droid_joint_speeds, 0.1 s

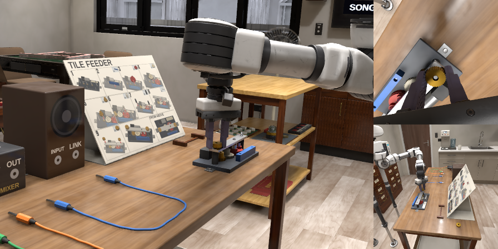R joints -43 97 94 126 86 82 143, 608 -133 69, 0 0 -100, 71 70 0, 30. Torso joints 615. Base. Camera 275 961 373, 35 -91 -22, -93 -37 5

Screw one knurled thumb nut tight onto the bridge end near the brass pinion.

[0.00, 0.00, 0.00, 0.00, 0.00, 0.00, 0.00, 1.00, 0.000, 0.000, 0.000, 0.00]
